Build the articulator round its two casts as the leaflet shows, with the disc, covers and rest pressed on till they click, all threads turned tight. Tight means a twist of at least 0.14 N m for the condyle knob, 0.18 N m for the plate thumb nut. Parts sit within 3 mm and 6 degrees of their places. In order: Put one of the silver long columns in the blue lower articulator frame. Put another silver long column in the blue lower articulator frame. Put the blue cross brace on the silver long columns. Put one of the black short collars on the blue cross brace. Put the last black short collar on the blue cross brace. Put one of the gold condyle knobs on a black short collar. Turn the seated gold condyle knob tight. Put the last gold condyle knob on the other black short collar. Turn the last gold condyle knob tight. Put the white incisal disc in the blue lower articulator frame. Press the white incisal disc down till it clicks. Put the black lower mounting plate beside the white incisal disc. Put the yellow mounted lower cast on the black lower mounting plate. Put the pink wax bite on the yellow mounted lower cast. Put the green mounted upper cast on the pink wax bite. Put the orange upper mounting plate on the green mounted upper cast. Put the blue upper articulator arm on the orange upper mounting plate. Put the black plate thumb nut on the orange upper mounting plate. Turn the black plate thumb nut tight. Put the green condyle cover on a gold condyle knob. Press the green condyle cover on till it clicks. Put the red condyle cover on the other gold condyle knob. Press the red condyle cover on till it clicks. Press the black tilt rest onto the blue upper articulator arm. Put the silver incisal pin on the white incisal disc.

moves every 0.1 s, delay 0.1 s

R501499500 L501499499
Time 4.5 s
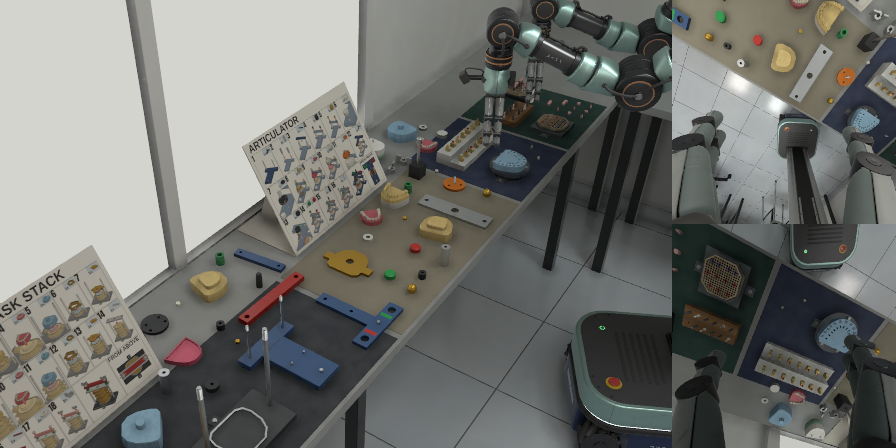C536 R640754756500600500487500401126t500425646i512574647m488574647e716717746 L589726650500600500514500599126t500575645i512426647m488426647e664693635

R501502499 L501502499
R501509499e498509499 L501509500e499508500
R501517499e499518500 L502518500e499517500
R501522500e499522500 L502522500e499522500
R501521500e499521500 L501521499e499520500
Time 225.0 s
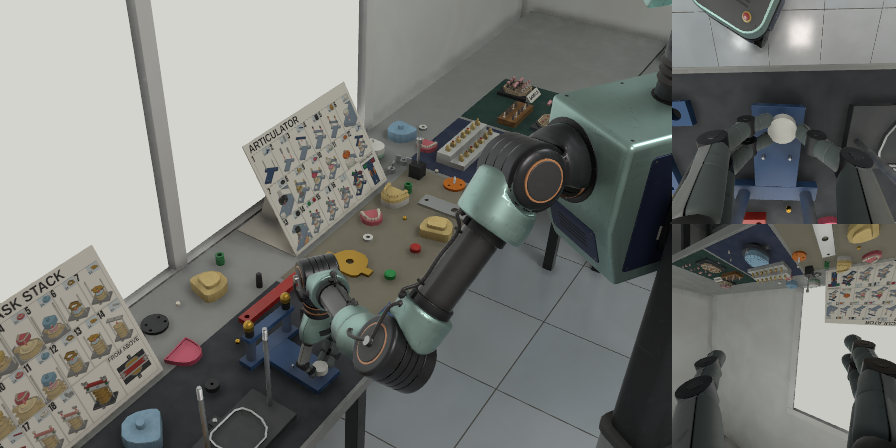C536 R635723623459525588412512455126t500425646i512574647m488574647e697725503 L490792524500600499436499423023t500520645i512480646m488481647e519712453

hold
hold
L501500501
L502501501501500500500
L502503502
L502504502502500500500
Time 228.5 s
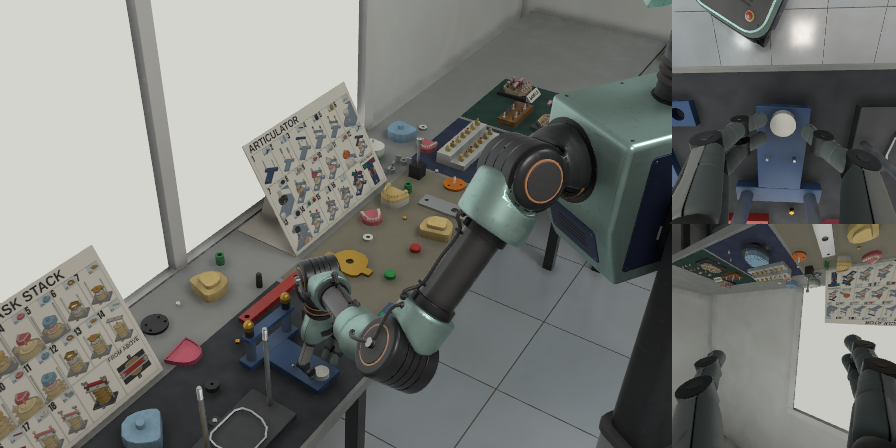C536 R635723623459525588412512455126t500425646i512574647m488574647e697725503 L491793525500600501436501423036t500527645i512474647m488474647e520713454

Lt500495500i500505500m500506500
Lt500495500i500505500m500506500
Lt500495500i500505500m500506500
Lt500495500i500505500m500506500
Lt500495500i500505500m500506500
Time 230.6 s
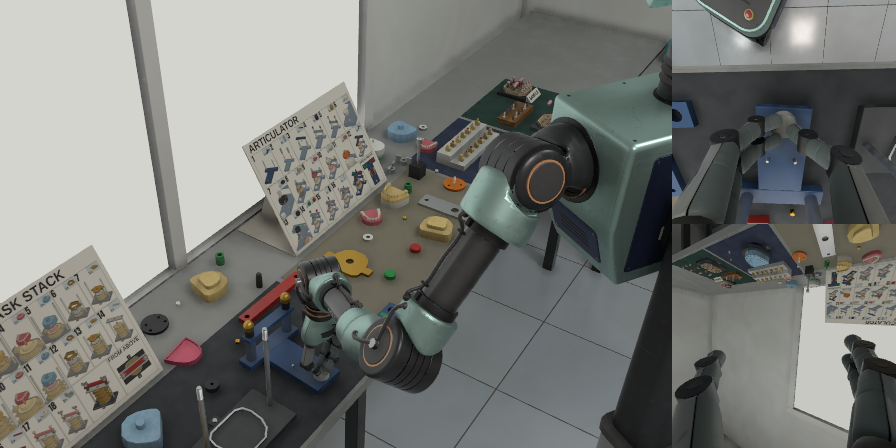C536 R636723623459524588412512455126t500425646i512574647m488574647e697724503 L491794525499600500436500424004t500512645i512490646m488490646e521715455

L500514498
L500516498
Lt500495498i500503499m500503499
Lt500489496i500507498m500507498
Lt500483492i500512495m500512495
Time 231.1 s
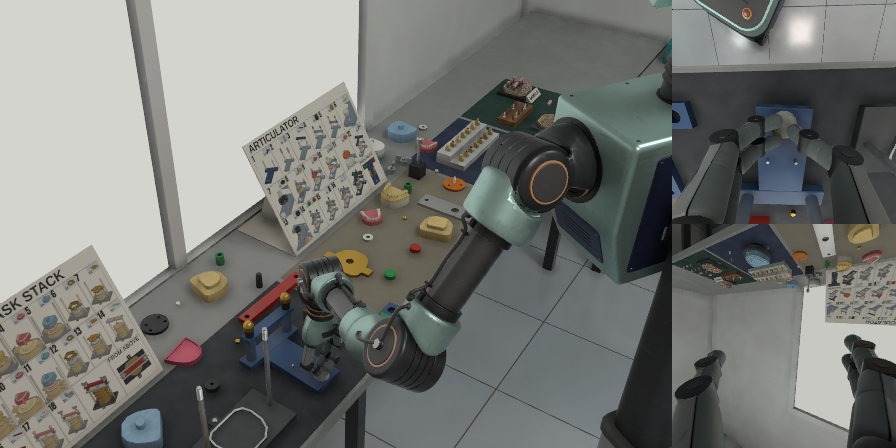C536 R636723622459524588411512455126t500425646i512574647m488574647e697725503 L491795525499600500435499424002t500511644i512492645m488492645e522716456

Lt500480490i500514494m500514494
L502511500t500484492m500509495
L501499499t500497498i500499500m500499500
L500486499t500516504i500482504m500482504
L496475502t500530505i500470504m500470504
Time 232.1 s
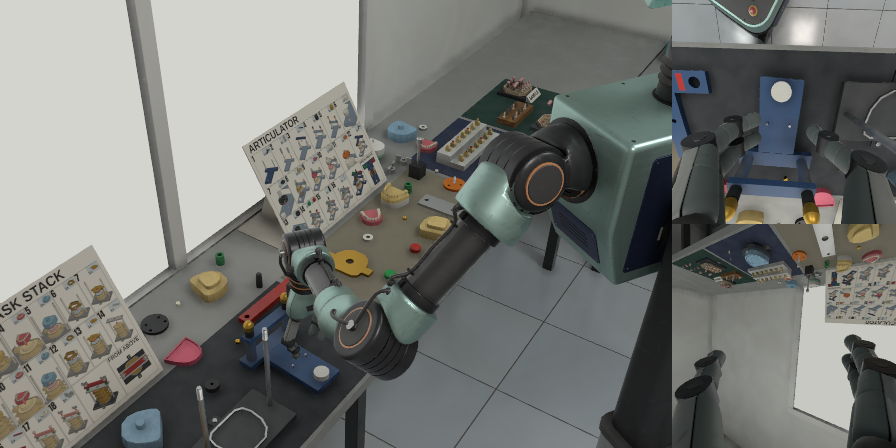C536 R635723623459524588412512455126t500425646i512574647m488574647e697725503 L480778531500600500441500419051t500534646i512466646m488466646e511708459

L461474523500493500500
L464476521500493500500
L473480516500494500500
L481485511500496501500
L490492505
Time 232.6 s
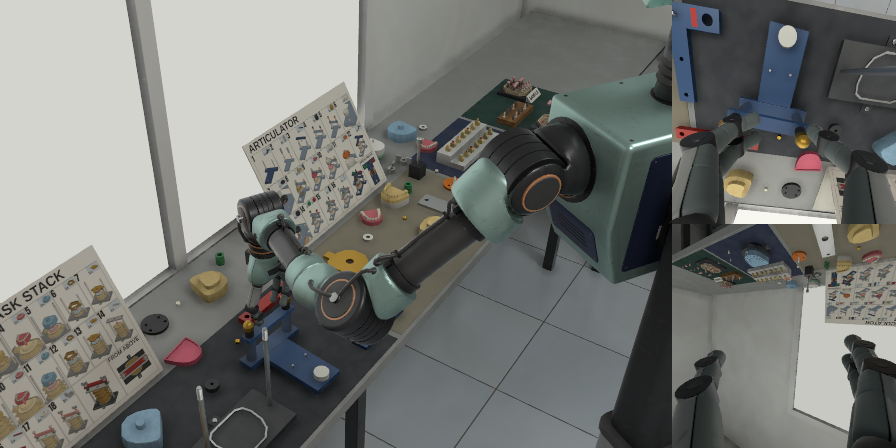C536 R635723623459525588412512455126t500425646i512574647m488574647e697725503 L463767542501600500451500413051t500534646i512466646m488466646e505707474

L498497501
L501499499500500500500
hold
hold
L502499500 B500501500
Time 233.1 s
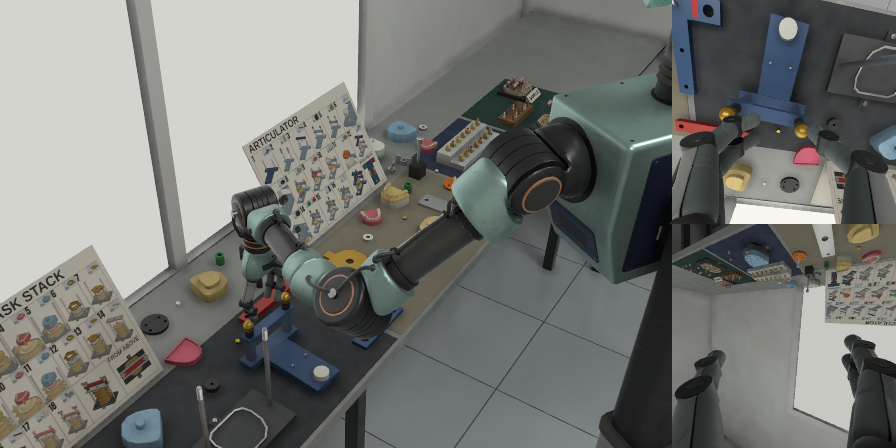C536 R635723623459525588412512455126t500425646i512574647m488574647e697725503 L462767542501600500451500413051t500534646i512466646m488466646e505707475

B499507496
B499517489
B499529481
B499541473
B499551467
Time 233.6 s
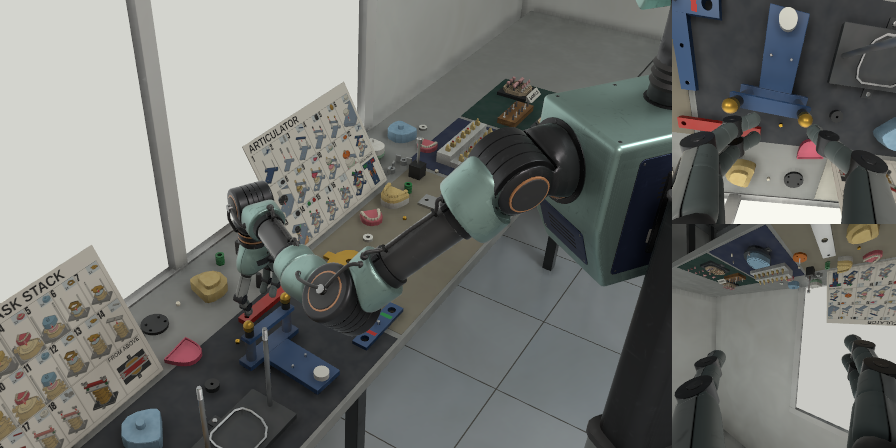C536 R633723618463524590409512459126t500425646i512574647m488574647e688725495 L457766546500600500447500415051t500534646i512466646m488466646e495707476

B499559462
B499564458
B499564457
B499566456
B499563458
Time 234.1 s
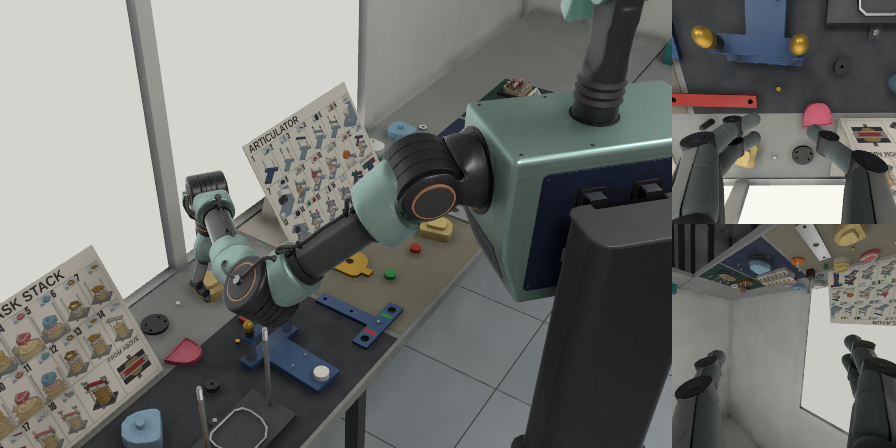C536 R620723602477524594404512474126t500425646i512574647m488574647e657725473 L435767558500600500434500425051t500534646i512466646m488466646e463707484

B499560460
B500553465
B499544471
B499535477
B499523484
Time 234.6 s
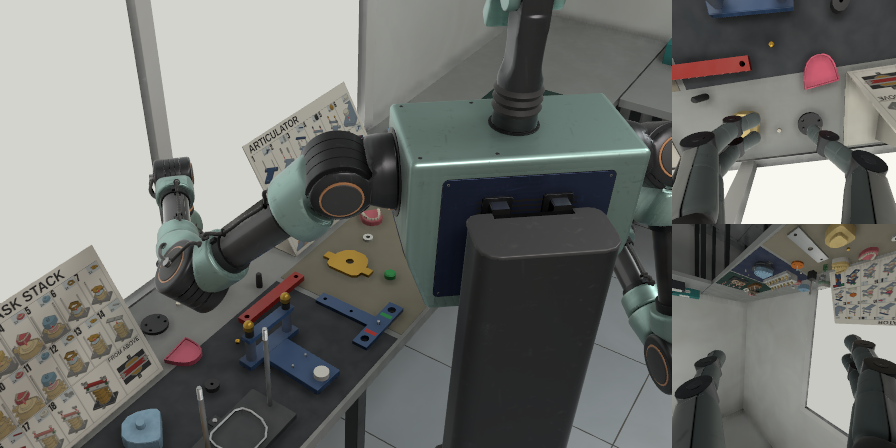C536 R609723592489525596402512486126t500425646i512574647m488574647e631724459 L419767571501600500426500433051t500534646i512466646m488466646e439707494

B500511493
hold
hold
hold
hold
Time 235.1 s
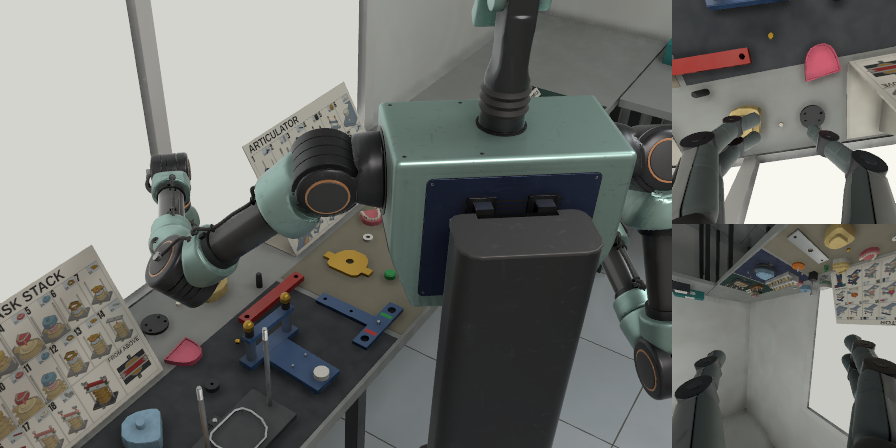C536 R609723592490525596402512487126t500425646i512574647m488574647e628724458 L419766573500600500425500434051t500534646i512466646m488466646e437707495

hold
hold
hold
hold
hold
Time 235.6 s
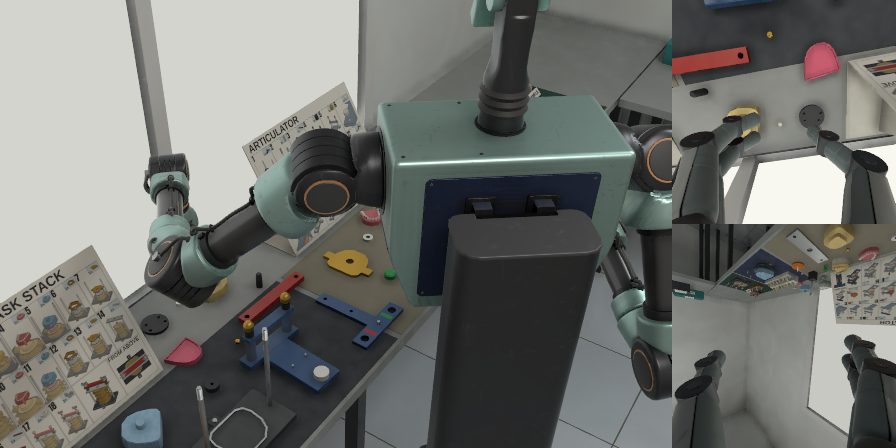C536 R608723591490525596402512487126t500425646i512574647m488574647e627725458 L418767572500600500425500434051t500534646i512466646m488466646e436707495

L493509497500499500500
L484522495500497500500
L477533494500495500500
L472539493500494500500
L470541493500494501500
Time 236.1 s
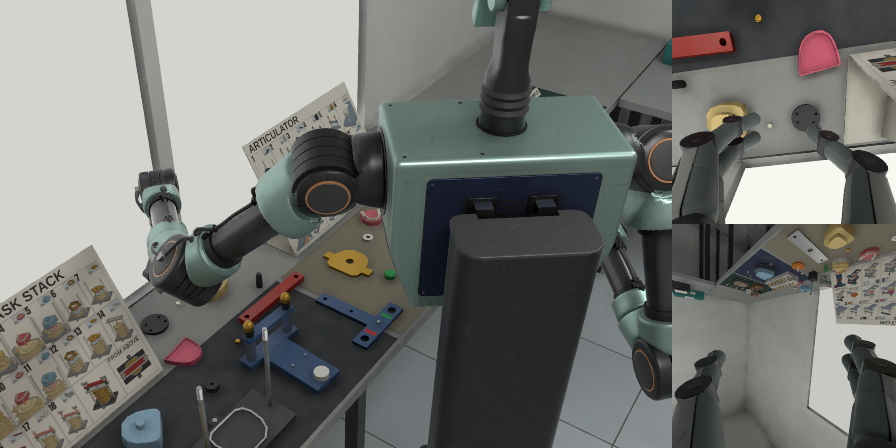C536 R608723591490525596402512487126t500425646i512574647m488574647e627725458 L409780571501600499429500429051t500534646i512466646m488466646e439708498

L472538493500495501500
L479529494500496501500
L486520495
L493510497
L498503498500499501500
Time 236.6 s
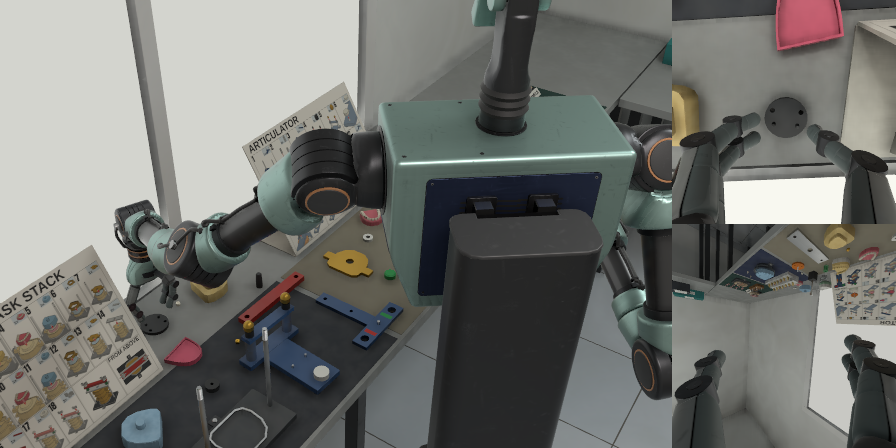C536 R608723592490525596402512487126t500425646i512574647m488574647e627725458 L399794568501600499433500425051t500534646i512466646m488466646e442708508

hold
hold
hold
L500499499
hold
hold
L501498500
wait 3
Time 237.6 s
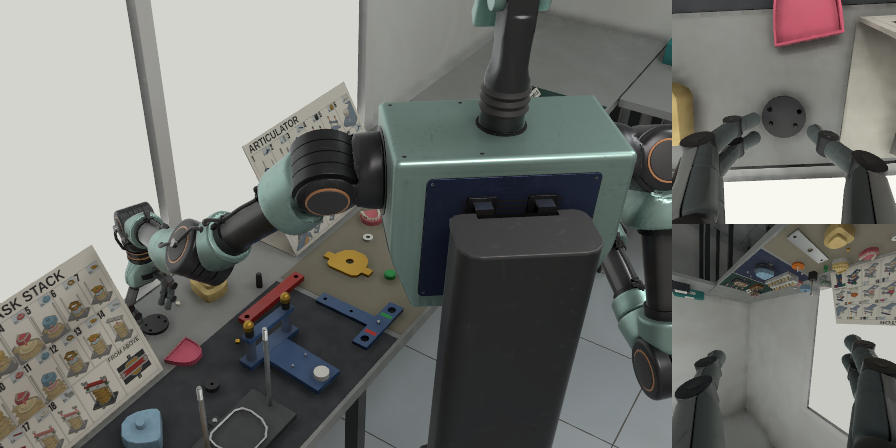C536 R608723591490525596402512487126t500425646i512574647m488574647e627725458 L399794568500600499434499425051t500534646i512466646m488466646e442708508

hold
L502499499
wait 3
L501506499501500500500
L502513499502500500500
L502514500
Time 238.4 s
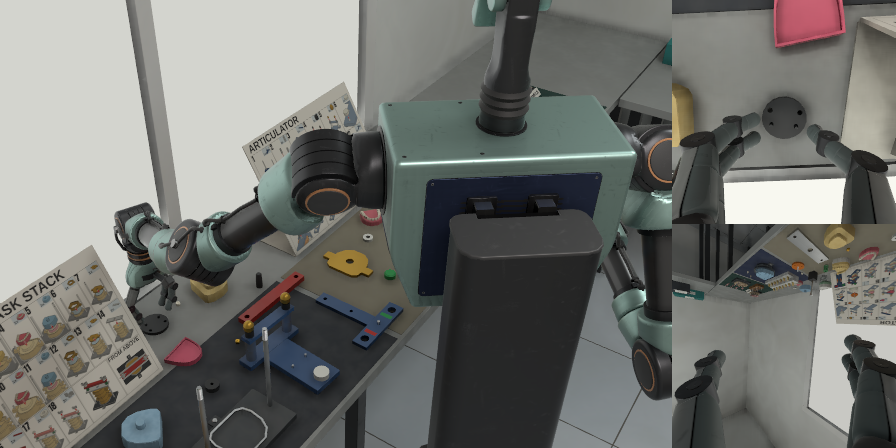C536 R608723591490525596402512487126t500425646i512574647m488574647e627725458 L399797568500600500434500425051t500534646i512466646m488466646e443708509

L501510500
L501506500
hold
hold
Lt500495500i500504500m500504500
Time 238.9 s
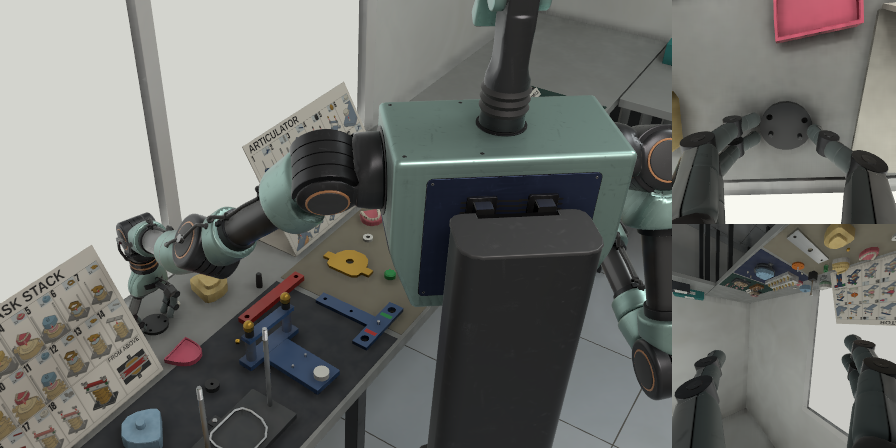C536 R608723591490525596402512487126t500425646i512574647m488574647e627725458 L399801569500600500434500425051t500535646i512466646m488466646e444708512

Li500505500m500505500
Lt500495500
Lt500494500i500505500m500505500
L501500499t500494500i500505500m500505500
Lt500494500i500505500m500505500
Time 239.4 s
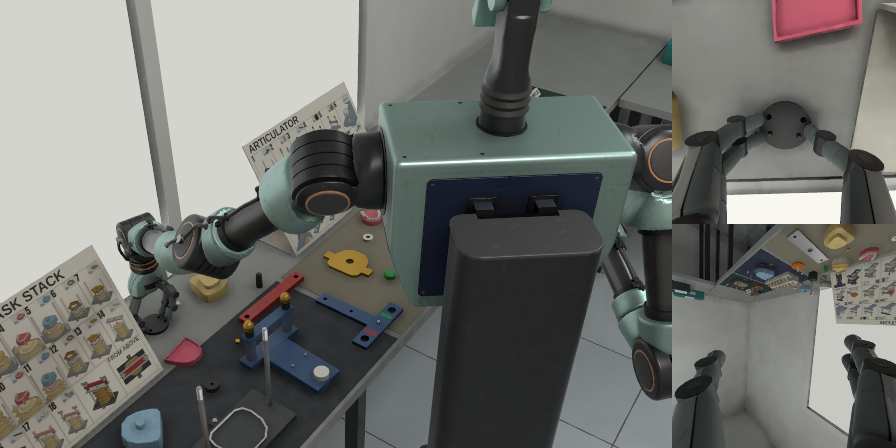C536 R608723591490525596402512487126t500425646i512574647m488574647e627725458 L399801568500600500434500425041t500530646i512471647m488471647e444708512

Lt500495498i500503499m500503499
Lt500487496i500508498m500509498
Lt500480493i500514496m500514496
Lt500478493i500515496m500516496
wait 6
L501488499
L502476498
L506469496
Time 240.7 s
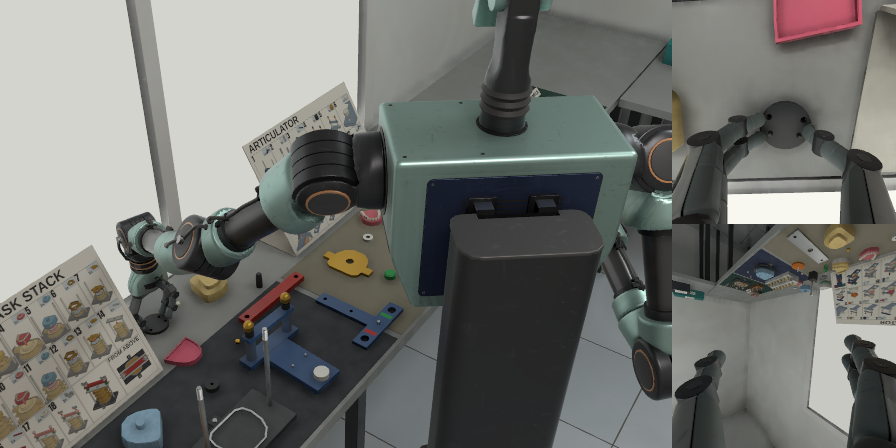C536 R608723592490525596402512487126t500425646i512574647m488574647e627725458 L399798569500600500434500425041t500529646i512471647m488471647e442708508

L513469494
L521470491
L528471489500499500500
L536473487
L542473484500499499500
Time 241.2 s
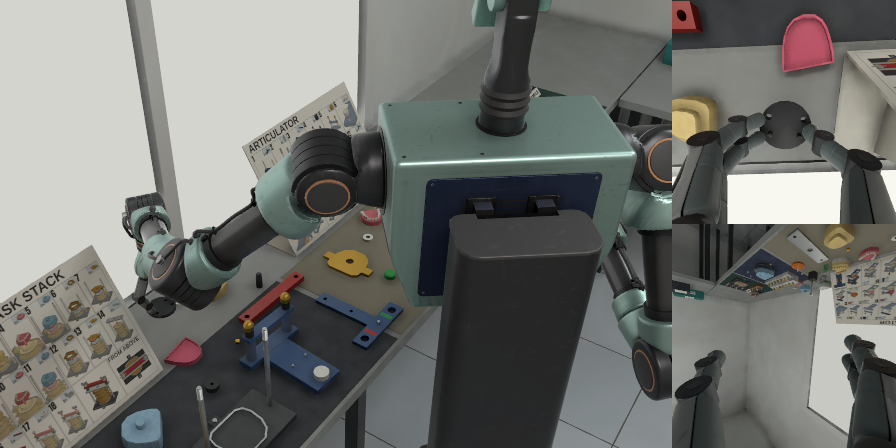C536 R608723591490524596402512487126t500425646i512574647m488574647e627725458 L409783564499600500435500424041t500529646i512471647m488471647e436707489

L546475482500499499500
L548477482
L549480482500498499500
L549480482
L548481482500499500500
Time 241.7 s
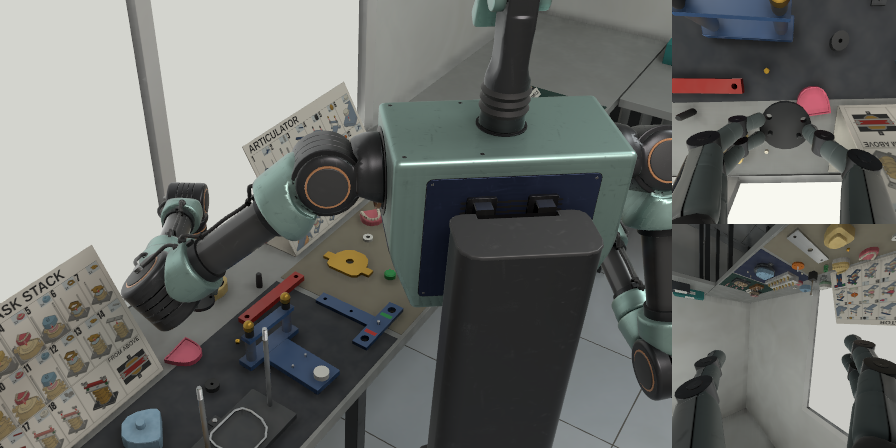C536 R608723591490524596402512487126t500425646i512574647m488574647e627725458 L433771555500600500437500423041t500529646i512471647m488471647e430700475

L549480482500499500500
L549481482500498499500
L548483482
L547487482499499499500
L546490483499499500500
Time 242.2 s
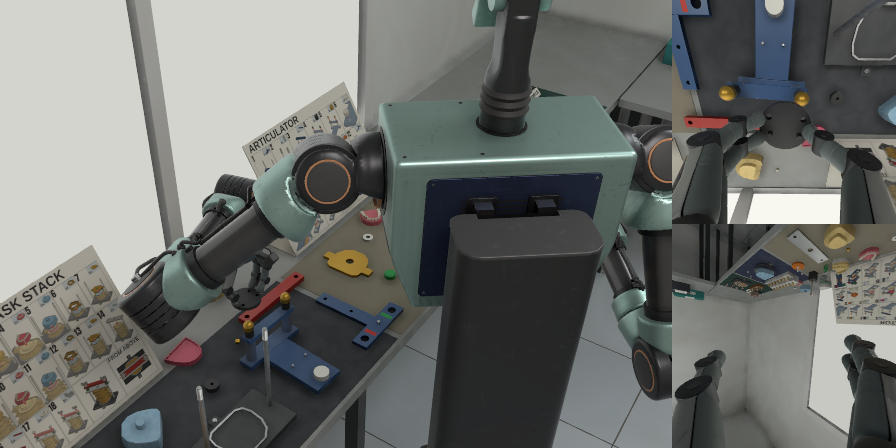C536 R608723591490525596402512487126t500425646i512574647m488574647e627725458 L459762545500600501438500421041t500529646i512471647m488471647e436706469

L540496485500498500500
L533502488
L523511491
L516519494
L508530497
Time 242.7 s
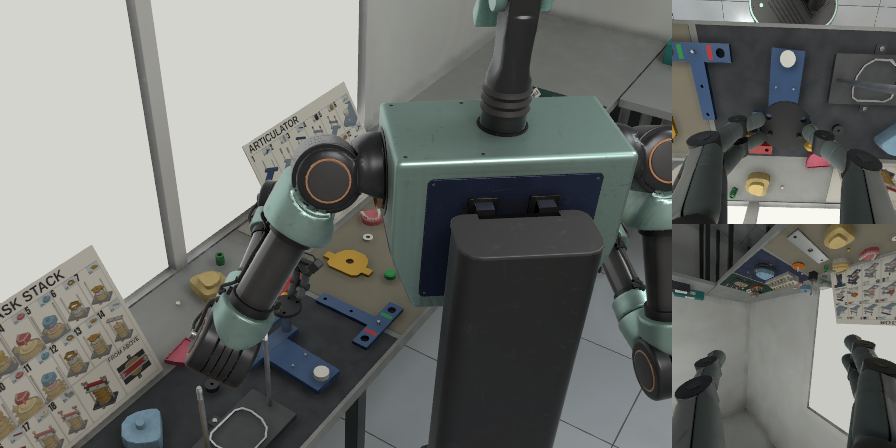C536 R609723591490525596402512487126t500425646i512574647m488574647e627725458 L476763538500600500440500420041t500529646i512471647m488471647e461722462

L503539499
L501546499
L500547499
L500538499
L500525500
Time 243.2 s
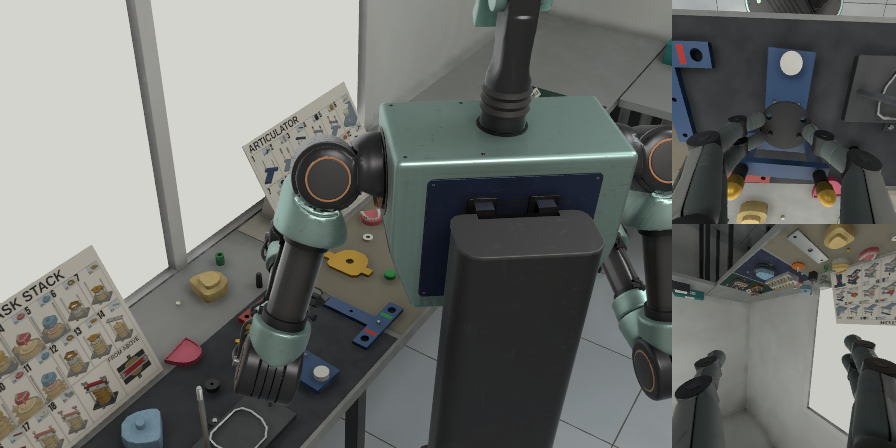C536 R608723591490525596402512487126t500425646i512574647m488574647e627725458 L477786538500600500440500420041t500529646i512471647m488471647e474726459

L500513500
L500505500
hold
L500500499
hold
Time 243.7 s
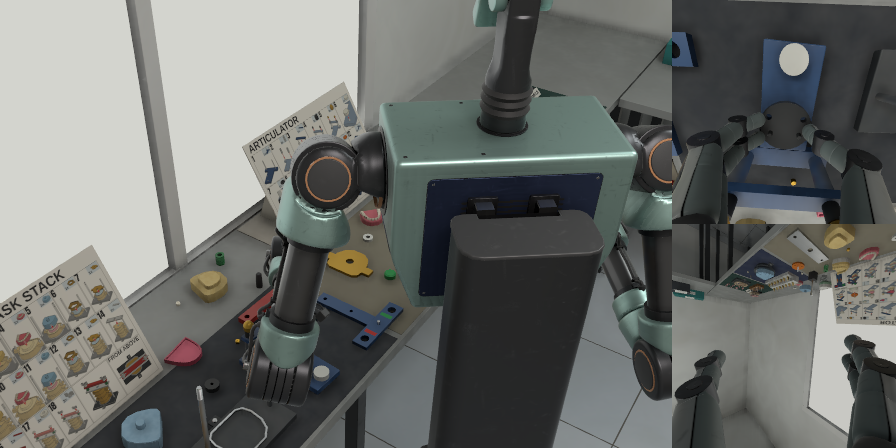C536 R608723591490524596402512487126t500425646i512574647m488574647e627725458 L477791538500600500440500420041t500529646i512471647m488471647e476727459

hold
hold
hold
hold
hold
L499500500
hold
L500499500
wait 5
L501500499
L501502498500499500500
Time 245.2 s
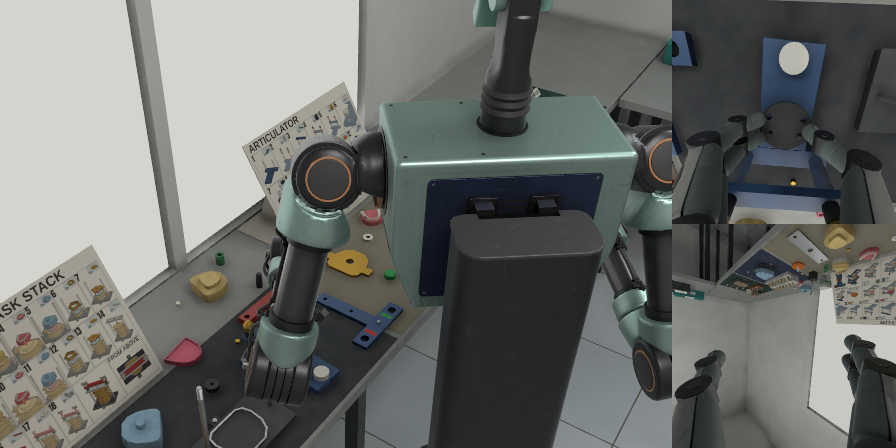C536 R608723591490524596402512487126t500425646i512574647m488574647e627725458 L477791538500600500440500420041t500529646i512471647m488471647e476727459

L501504497
L501504497501499500500
L501503498
L501503499
L500503500
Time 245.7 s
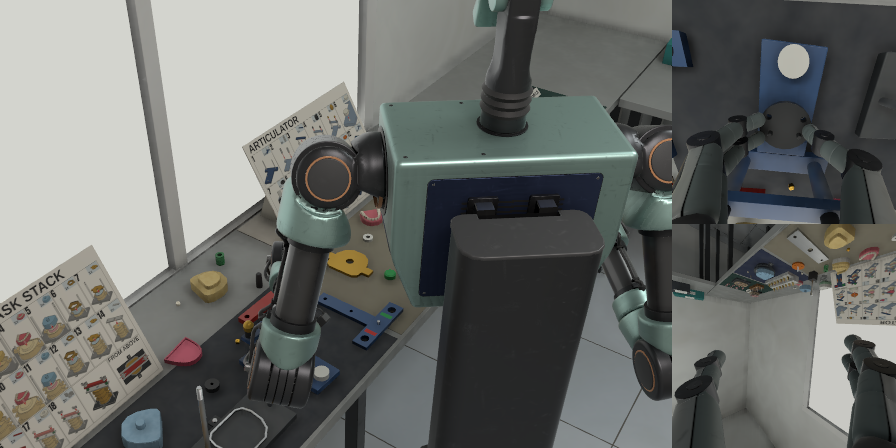C536 R608723591490524596402512487126t500425646i512574647m488574647e627725458 L478793537500600501441501419041t500529646i512471647m488471647e477727458

L500503500
L500503500
L500504499
L500503499
hold
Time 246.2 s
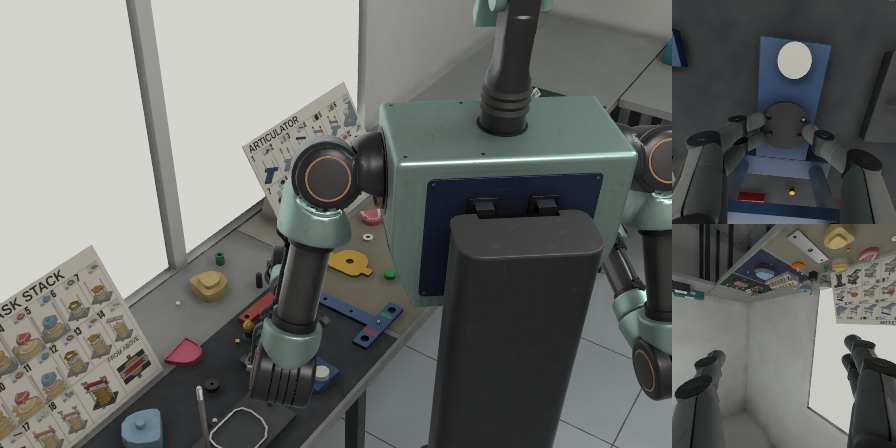C536 R608723591490524596402512487126t500425646i512574647m488574647e627725458 L478796537500600501441501419041t500529646i512471647m488471647e477727458

hold
Lt500479493m500516496
Lt500485495i500511497m500511497
Lt500496498i500502499m500503499
Lt500504500i500497500m500497500
Lt500505500i500496500m500496500
Lt500506500i500495500m500496500
Lt500503500i500497500
Li500499500m500499500
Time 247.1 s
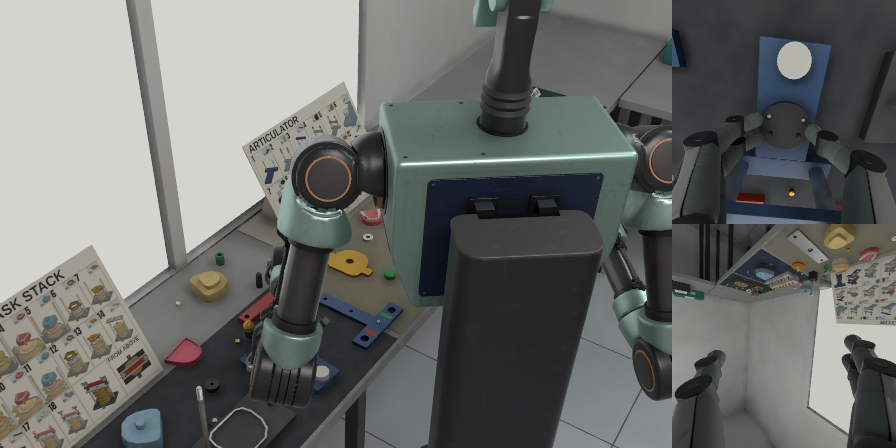C536 R609723591490524596402512487126t500425646i512574647m488574647e627725458 L478796537500600501441501419049t500534645i512467647m488468647e477727458

L500498500t500504500i500496500m500495500
L500486500t500512500i500488500m500487500
L500471500t500514500i500486500m500486500
L500458499i500489500m500489500
L501450499
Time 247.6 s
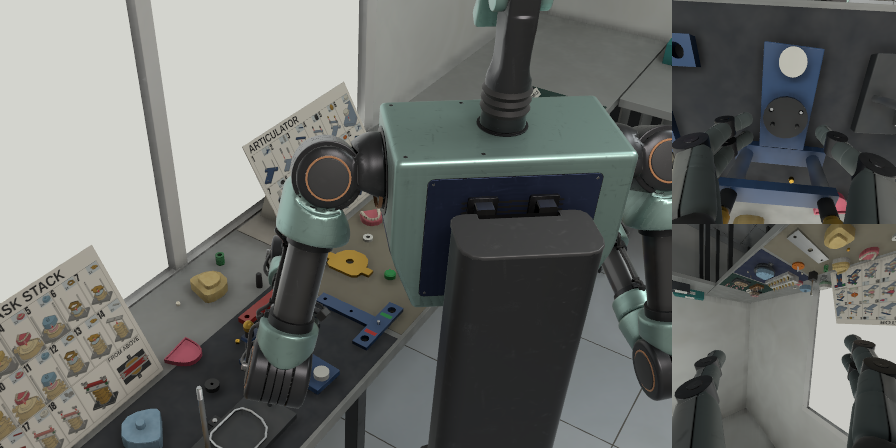C536 R609723591490524596402512487126t500425646i512574647m488574647e627725458 L478785537500600501441501419076t500547645i512455647m488454647e474726457

L500450499
L500456501
L499468508500496500500
L499479517500491500500
L498489530499484500500
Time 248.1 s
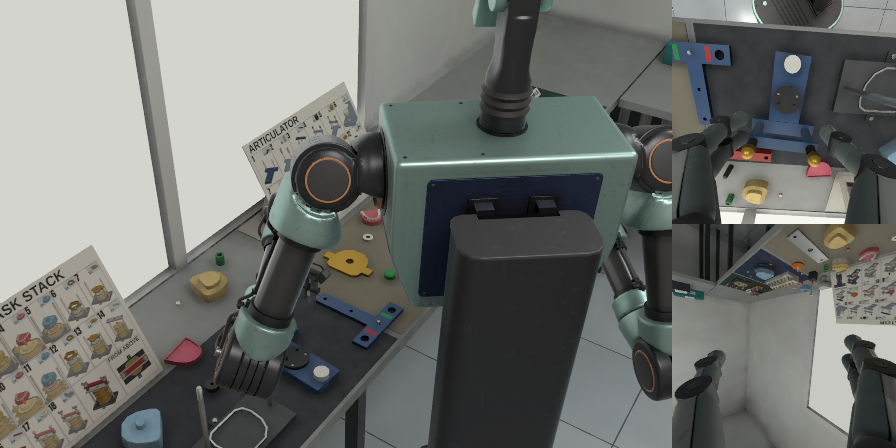C536 R608723591490524596402512487126t500425646i512574647m488574647e627725458 L477765541500600502446501416079t500549645i512453647m488452647e465725464

L498498540499478500500
L497503547499474500500
L497505547500473500500
L497505540500477500500
L498504528500484500500
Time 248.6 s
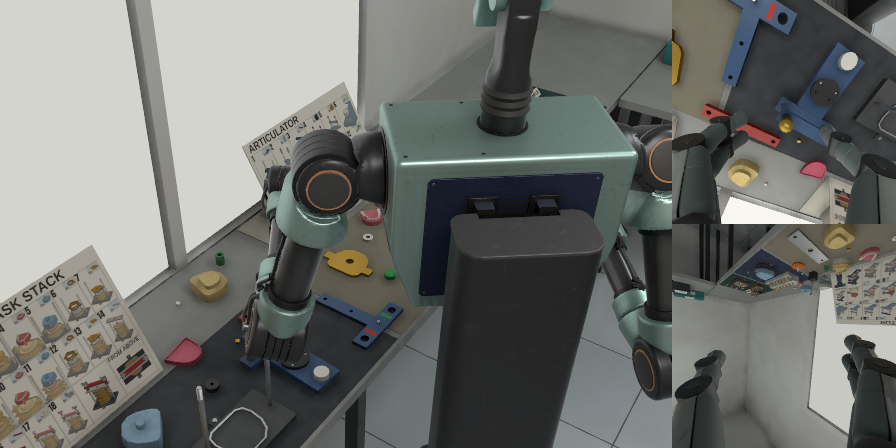C536 R609723592490525596402512487126t500425646i512574647m488574647e627725458 L476766564500600500487499401079t500549645i512452647m488452647e475730487

L499502514501492500500
hold
hold
hold
hold
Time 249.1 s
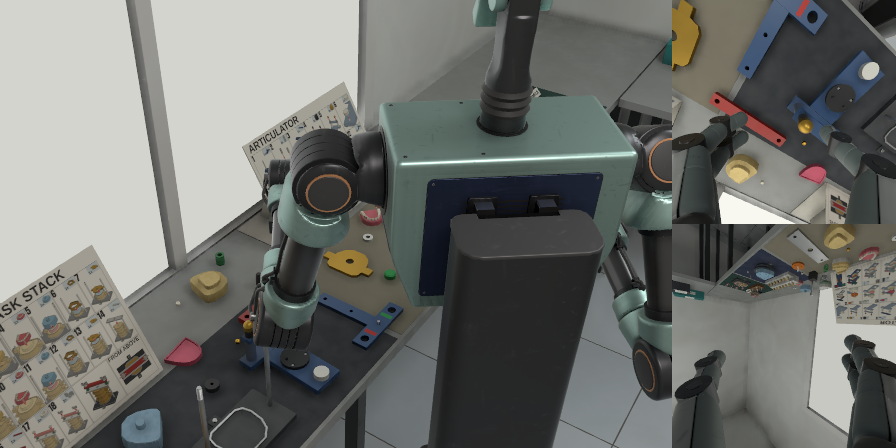C536 R608723591490524596402512487126t500425646i512574647m488574647e627725458 L476767567500600500494500400079t500549645i512452647m488452647e476730491

B502497501
B505492503
B508486505
B511481506
B515475508
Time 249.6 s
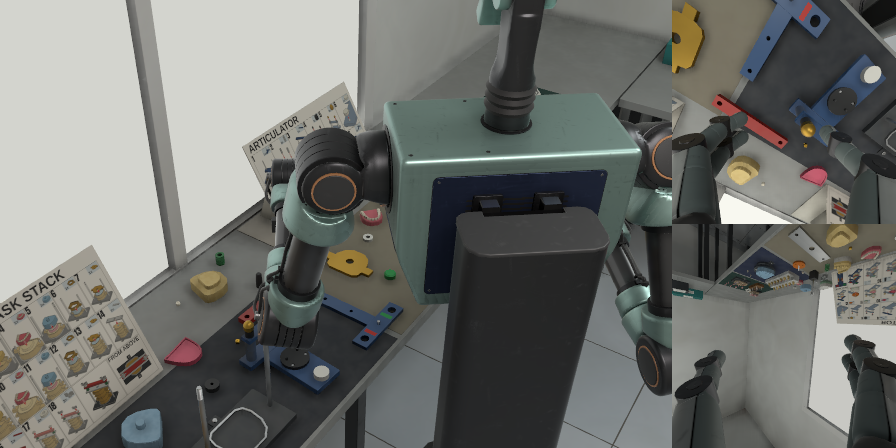C536 R611722595489524596402512486126t500425646i512574647m488574647e632725462 L479767569500600500495500400079t500549645i512452647m488452647e481730493

B518470510
B521466512
B524461514
B526457515
B528453516
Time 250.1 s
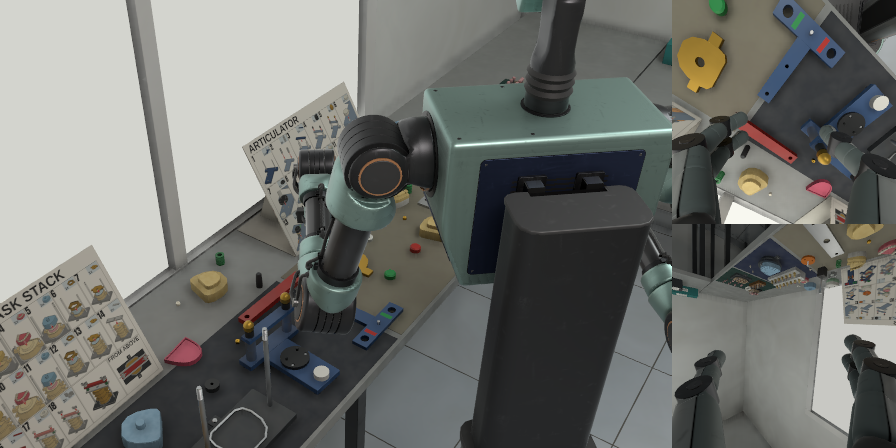C536 R624723611485525596403512481126t500425646i512574647m488574647e650725479 L493767579500600500499500400079t500549645i512452647m488452647e498730503

B531448518
B533446519
B535443519
L500499500 B537440520
B537439521
